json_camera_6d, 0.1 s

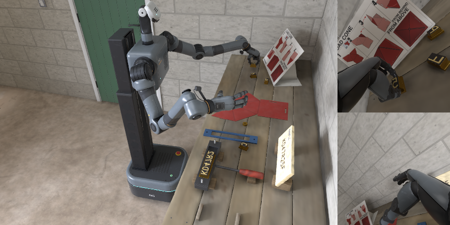R 299 -87 1250, 53 -40 74, 84 14 -53, 96, tips 17 -13 122, 29 106 123, 6 107 125, -18 107 121. L 667 -389 2100, 16 69 71, -98 1 22, 16, tips 16 -23 123, 25 -67 125, 6 -44 69, -13 -40 61. Base. Camera 1056, -8 -80 -60
{"right": {"position": [0.299, -0.087, 1.250], "rotation": [-0.106, -0.903, -0.416, 0.838, 0.143, -0.526], "gripper": 0.096, "thumb": [0.017, -0.013, 0.122], "index": [0.029, 0.106, 0.123], "middle": [0.006, 0.107, 0.125], "ring": [-0.018, 0.107, 0.121]}, "left": {"position": [0.667, -0.389, 2.100], "rotation": [-0.144, 0.726, -0.673, -0.977, 0.006, 0.215], "gripper": 0.016, "thumb": [0.016, -0.023, 0.123], "index": [0.025, -0.067, 0.125], "middle": [0.006, -0.044, 0.069], "ring": [-0.013, -0.040, 0.061]}, "base": [0.000, 0.000, 0.000]}

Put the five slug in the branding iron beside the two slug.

{"right": {"position": [0.298, -0.087, 1.249], "rotation": [-0.107, -0.903, -0.416, 0.838, 0.143, -0.526], "gripper": 0.096, "thumb": [0.017, -0.013, 0.122], "index": [0.029, 0.106, 0.124], "middle": [0.006, 0.107, 0.125], "ring": [-0.018, 0.107, 0.121]}, "left": {"position": [0.646, -0.415, 2.073], "rotation": [-0.142, 0.726, -0.673, -0.977, 0.008, 0.215], "gripper": 0.002, "thumb": [0.018, -0.038, 0.120], "index": [0.024, -0.052, 0.121], "middle": [0.006, -0.044, 0.066], "ring": [-0.013, -0.041, 0.058]}, "base": [0.000, 0.000, 0.000]}
